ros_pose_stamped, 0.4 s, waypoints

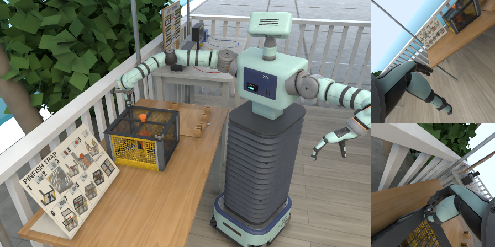R 481 -589 197, -1 1 -100, -65 -76 0, 18, tips 12 23 104, 20 53 105, 6 56 106. L 433 481 361, 0 0 -100, -71 71 1, 81, tips 13 10 103, 18 -89 104, 3 -90 105. Base. Camera 1327 707 972, -61 -61 -52, -70 71 -2
right_pose: {position: {x: 0.4808, y: -0.5890, z: 0.1969}, orientation: {x: -0.939, y: 0.343, z: 0.005, w: 0.003}}
right_gripper: {position: 0.0181}
right_thumb: {thumb_x: 0.0121, thumb_y: 0.0235, thumb_z: 0.1042}
right_index: {index_x: 0.0199, index_y: 0.0526, index_z: 0.1051}
right_middle: {middle_x: 0.0060, middle_y: 0.0559, middle_z: 0.1056}
left_pose: {position: {x: 0.4330, y: 0.4808, z: 0.3615}, orientation: {x: 0.383, y: -0.924, z: -0.002, w: 0.001}}
left_gripper: {position: 0.0806}
left_thumb: {thumb_x: 0.0127, thumb_y: 0.0103, thumb_z: 0.1033}
left_index: {index_x: 0.0178, index_y: -0.0890, index_z: 0.1043}
left_middle: {middle_x: 0.0034, middle_y: -0.0895, middle_z: 0.1053}
base: {forward: 0.0000, left: 0.0000, turn_left: 0.000}

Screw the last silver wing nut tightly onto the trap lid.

right_pose: {position: {x: 0.4786, y: -0.5920, z: 0.1985}, orientation: {x: -0.884, y: 0.467, z: 0.003, w: 0.003}}
right_gripper: {position: 0.0175}
right_thumb: {thumb_x: 0.0126, thumb_y: 0.0229, thumb_z: 0.1041}
right_index: {index_x: 0.0199, index_y: 0.0530, index_z: 0.1051}
right_middle: {middle_x: 0.0056, middle_y: 0.0534, middle_z: 0.1051}
left_pose: {position: {x: 0.4332, y: 0.4811, z: 0.3611}, orientation: {x: 0.383, y: -0.924, z: -0.001, w: 0.001}}
base: {forward: -0.0001, left: 0.0001, turn_left: 0.000}
